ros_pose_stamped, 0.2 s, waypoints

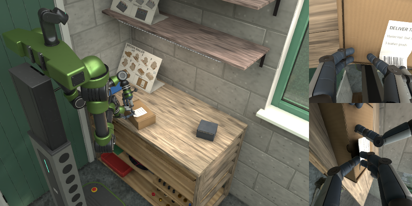R 481 -17 957, 83 -19 -52, 51 -12 85, 0, tips 0 -7 144, 12 6 146, -12 5 146. L 527 65 949, 1 0 -100, -22 -98 0, 30, tips 0 24 145, 12 -23 147, -12 -23 146. Camera -544 -1165 2274, 58 53 -62, 67 -74 0
right_pose: {position: {x: 0.4806, y: -0.0166, z: 0.9573}, orientation: {x: 0.682, y: 0.545, z: 0.305, w: 0.380}}
right_gripper: {position: 0.0000}
right_thumb: {thumb_x: 0.0000, thumb_y: -0.0071, thumb_z: 0.1445}
right_index: {index_x: 0.0115, index_y: 0.0056, index_z: 0.1463}
right_middle: {middle_x: -0.0115, middle_y: 0.0052, middle_z: 0.1460}
left_pose: {position: {x: 0.5271, y: 0.0649, z: 0.9490}, orientation: {x: 0.994, y: -0.110, z: 0.006, w: 0.001}}
left_gripper: {position: 0.0298}
left_thumb: {thumb_x: 0.0000, thumb_y: 0.0240, thumb_z: 0.1454}
left_index: {index_x: 0.0115, index_y: -0.0227, index_z: 0.1465}
left_middle: {middle_x: -0.0115, middle_y: -0.0229, middle_z: 0.1464}

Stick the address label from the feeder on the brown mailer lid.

right_pose: {position: {x: 0.4806, y: -0.0167, z: 0.9613}, orientation: {x: 0.681, y: 0.546, z: 0.305, w: 0.381}}
right_gripper: {position: 0.0009}
right_thumb: {thumb_x: 0.0000, thumb_y: 0.0042, thumb_z: 0.1392}
right_index: {index_x: 0.0115, index_y: -0.0027, index_z: 0.1429}
right_middle: {middle_x: -0.0115, middle_y: -0.0023, middle_z: 0.1427}
left_pose: {position: {x: 0.5271, y: 0.0648, z: 0.9429}, orientation: {x: 0.994, y: -0.110, z: 0.000, w: 0.002}}
left_gripper: {position: 0.0315}
left_thumb: {thumb_x: 0.0000, thumb_y: 0.0241, thumb_z: 0.1457}
left_index: {index_x: 0.0115, index_y: -0.0256, index_z: 0.1484}
left_middle: {middle_x: -0.0115, middle_y: -0.0230, middle_z: 0.1460}
